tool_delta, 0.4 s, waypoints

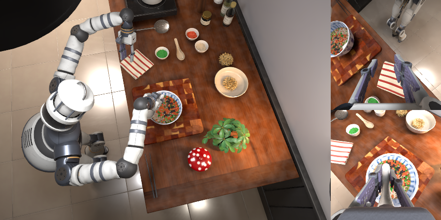R 0 1188 501, 35 81 47, 81 -1 -59, 16. L -180 1178 745, -6 89 -46, -87 18 46, 43. Camera 1382, 2 94 35, 100 -2 0

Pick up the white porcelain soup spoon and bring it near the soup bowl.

R516357558521501471484 L461508504504512476500
